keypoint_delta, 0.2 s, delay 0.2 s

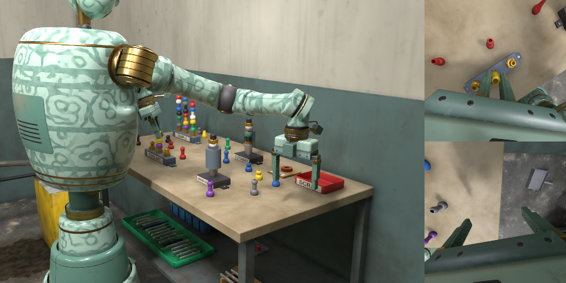R 226 404 1120, 0 100 0, 76 0 -64, 110. L -209 393 1622, 33 94 -5, -17 0 -99, 18. Base. Camera 1347, 0 25 97, 100 1 0

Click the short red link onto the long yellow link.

R500500500 L501501500493500475501501526 B500500500
